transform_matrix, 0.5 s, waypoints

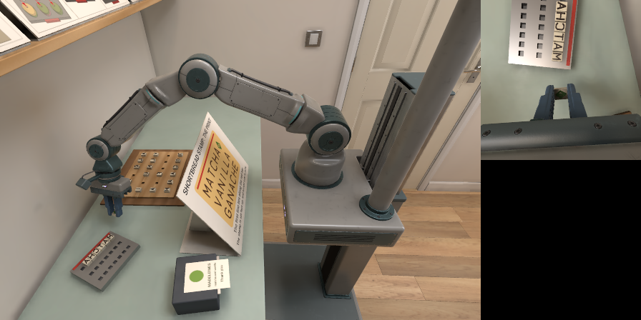R 714 131 81, 6 30 -95, 98 -19 0, 19. Base. Camera 265 620 710, 6 -77 -64, -100 -5 -3
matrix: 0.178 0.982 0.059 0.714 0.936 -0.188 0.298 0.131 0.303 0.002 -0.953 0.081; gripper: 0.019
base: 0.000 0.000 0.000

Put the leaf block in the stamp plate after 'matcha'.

matrix: 0.298 0.949 0.102 0.751 0.903 -0.315 0.294 0.257 0.311 0.005 -0.950 0.072; gripper: 0.009
base: 0.001 0.000 -0.001
